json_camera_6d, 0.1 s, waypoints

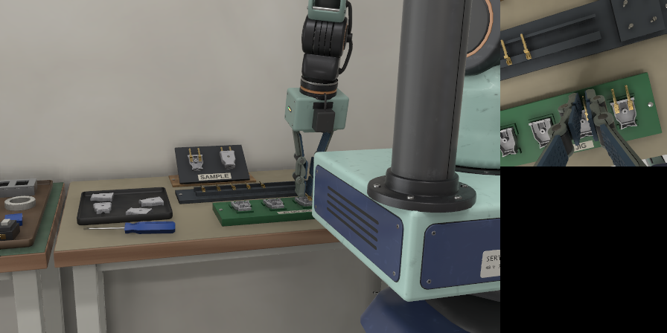R 105 36 1031, -6 90 44, 97 -4 23, 9. Base. Camera 1179, 1 -97 -25
{"arm": {"position": [0.105, 0.036, 1.031], "rotation": [-0.228, -0.438, 0.870, 0.972, -0.045, 0.232], "gripper": 0.009}, "base": [0.000, 0.000, 0.000]}

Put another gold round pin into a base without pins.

{"arm": {"position": [0.105, 0.035, 1.030], "rotation": [-0.223, -0.439, 0.871, 0.973, -0.051, 0.224], "gripper": 0.009}, "base": [0.000, 0.000, 0.000]}
